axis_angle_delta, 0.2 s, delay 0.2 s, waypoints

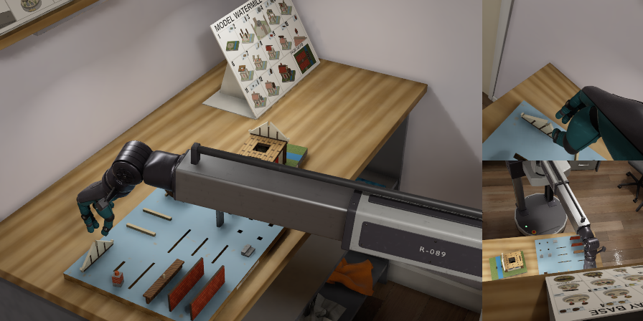R 946 -82 946, -1 -1 -100, 95 -31 0, 17, tips 15 31 122, 23 63 123, 6 63 123, -9 31 78, -18 32 70. Base. Camera 336 1049 1954, 20 -80 -56, -97 -24 -2

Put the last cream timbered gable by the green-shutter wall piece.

position: 0.8 1.2 -1.2; rotation: 0.02 -0.23 0.97 2.1; gripper: 1.6; thumb: 0.0 0.1 0.0; index: 0.0 0.0 0.0; middle: 0.0 0.0 0.0; ring: 0.0 0.0 -0.1; little: 0.0 0.0 0.0
base: 0.0 0.0 0.0
